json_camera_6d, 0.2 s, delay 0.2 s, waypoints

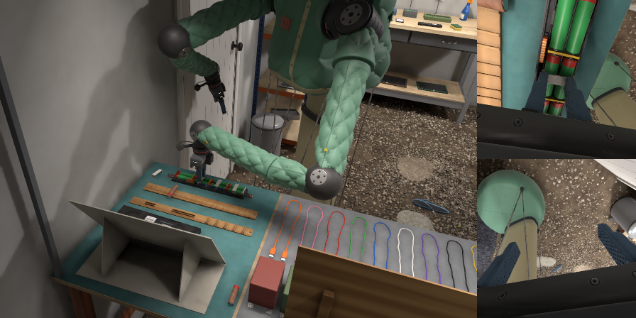R -93 -270 2002, 19 71 68, -36 -59 72, 110. L -150 70 1593, -6 82 57, 32 -52 79, 24. Base. Camera 1004, 6 -82 -57
{"right": {"position": [-0.093, -0.270, 2.002], "rotation": [-0.913, 0.379, -0.150, -0.363, -0.590, 0.721], "gripper": 0.110}, "left": {"position": [-0.150, 0.070, 1.593], "rotation": [-0.945, -0.230, 0.232, 0.321, -0.522, 0.790], "gripper": 0.024}, "base": [0.000, 0.000, 0.000]}

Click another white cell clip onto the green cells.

{"right": {"position": [-0.094, -0.270, 2.002], "rotation": [-0.913, 0.380, -0.149, -0.363, -0.590, 0.721], "gripper": 0.110}, "left": {"position": [-0.150, 0.081, 1.601], "rotation": [-0.950, -0.217, 0.224, 0.307, -0.523, 0.795], "gripper": 0.024}, "base": [0.000, 0.000, 0.000]}
